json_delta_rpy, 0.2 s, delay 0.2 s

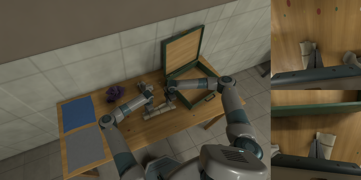R 613 -211 24, 0 0 -100, -100 1 0, 2. L 598 -4 23, -1 0 -100, 100 8 -1, 2. Base. Camera 139 231 1168, 52 -16 -84, -36 -93 -4

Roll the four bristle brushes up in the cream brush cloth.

{"right": {"position": {"x": 0.0, "y": -0.4, "z": -3.2}}, "left": {"position": {"x": 0.4, "y": 0.2, "z": -3.1}, "grip": 0.02}}
